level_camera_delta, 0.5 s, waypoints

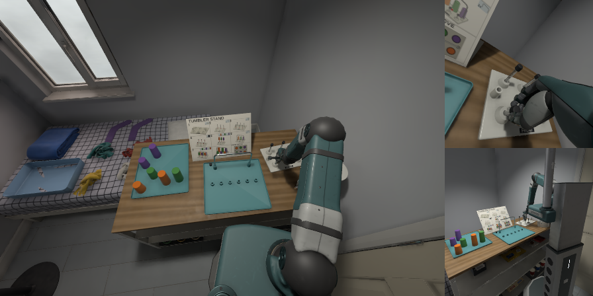R 358 874 569, 0 100 0, 31 0 95, 10, tips 15 32 124, 24 57 126, 6 57 125. Base. Camera 959, 0 79 61, 100 0 0

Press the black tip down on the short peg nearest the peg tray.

R498498492500501501490t502515495i498491497m499493497 B500500500
